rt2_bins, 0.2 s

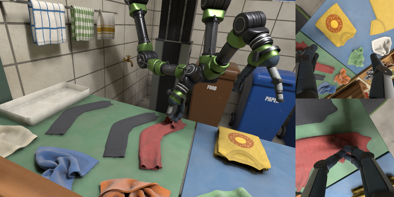R 398 164 842, 0 0 -100, -81 59 0, 0, tips 0 -6 145, 12 6 147, -12 4 146. L 484 435 1082, 12 12 -99, 71 69 17, 126, tips 0 75 145, 12 -74 147, -12 -74 147. Base. Camera 1111 264 1273, -86 -29 -43, -36 93 8

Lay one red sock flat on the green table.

0 126 130 121 128 128 128 255 128 128 128 128 128 128 128 128 128 128 128 128 128 128 128 0 128 128 128 128 128 128 128 128 128 128 128 128
